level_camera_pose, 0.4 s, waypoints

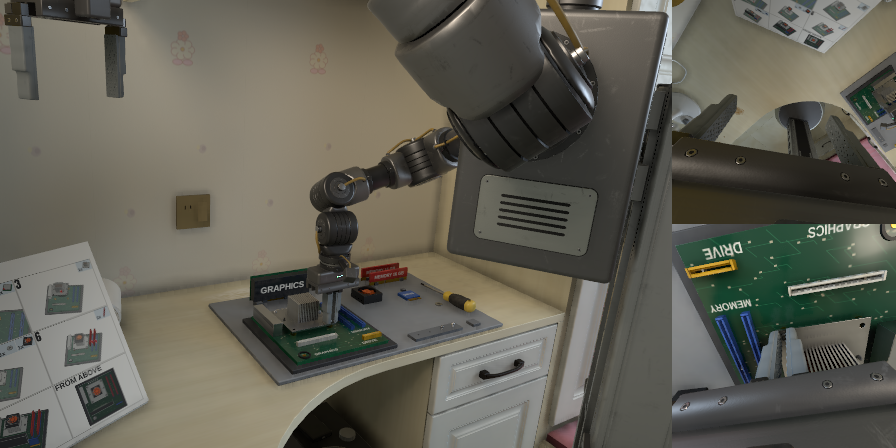R 25 539 1139, 0 100 0, -81 0 -58, 8. L -300 45 661, 0 100 0, 41 0 91, 110. Base. Camera 1351, 2 27 96, 100 -7 0
R506635535500600500419500442008 L425511415500600500541500591110 B500500500

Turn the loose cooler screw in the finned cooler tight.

R506635535500600500419500442023
